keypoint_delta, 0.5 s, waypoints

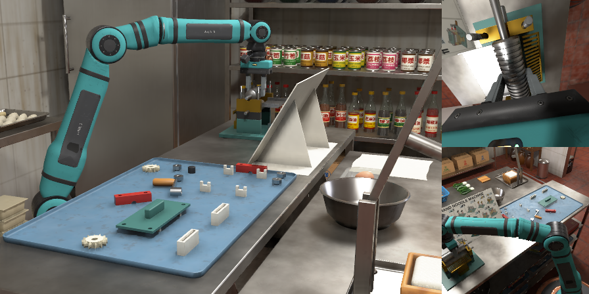R 131 341 2168, 0 100 -1, -94 0 33, 43. Base. Camera 495, 0 25 97, 100 0 0

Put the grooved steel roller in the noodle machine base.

R500508500490499504509499498 B500500500
